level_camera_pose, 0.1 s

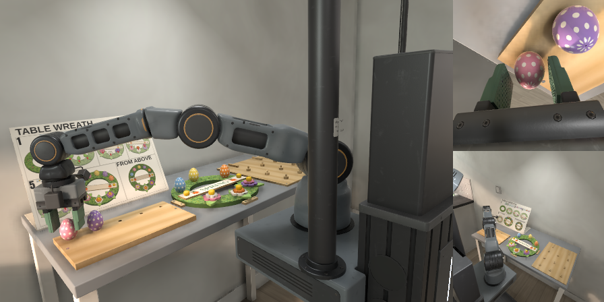R -405 303 685, 1 100 0, 100 0 8, 48. Base. Camera 347, -1 21 98, 100 6 0
R399576421501600500600500508048 B500500500

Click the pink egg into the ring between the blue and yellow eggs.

R399579421500600500600500508049
